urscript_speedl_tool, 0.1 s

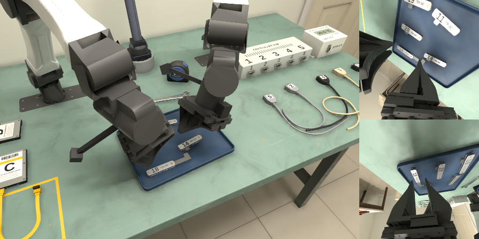R -74 458 335, 39 90 19, -44 0 90, 29. L 6 440 409, -30 91 -30, 70 42 58, 0. Camera 1363, 1 71 71, 100 -1 0

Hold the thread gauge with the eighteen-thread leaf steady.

speedl(in_tool([0.012, -0.024, 0.014, 0.00, 0.00, 0.00]), a=5) # right
rq_move(157) # right
speedl(in_tool([0.005, 0.004, 0.010, -0.09, -0.08, -0.02]), a=5) # left
rq_move(255) # left
